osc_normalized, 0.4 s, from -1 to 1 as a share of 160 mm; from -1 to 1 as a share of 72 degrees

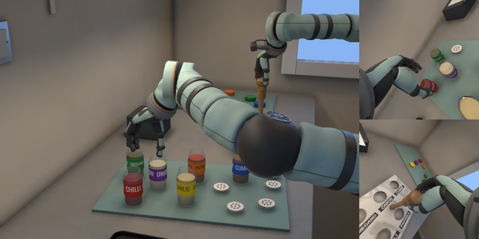R 623 -255 194, 0 1 -100, 63 -78 -1, 30, tips 12 18 104, 20 61 105, 5 61 105. L 697 240 138, 0 0 -100, -100 0 0, 55, tips 12 -5 104, 20 -73 106, 5 -73 105. Base. Camera 162 933 530, 51 -79 -35, -84 -54 -1

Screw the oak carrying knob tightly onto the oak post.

[0.003, 0.005, 0.005, 0.000, 0.002, -0.427, 0.62, 0.000, 0.000, 0.000, 0.000, 0.000, 0.000, 0.000, 0.000, 0.000, 0.001, 0.007, -0.003, 0.000, 0.000, 0.000, -0.36, 0.000, 0.000, 0.000, 0.000, 0.000, 0.000, 0.000, 0.000, 0.000, 0.000, 0.000, 0.000]
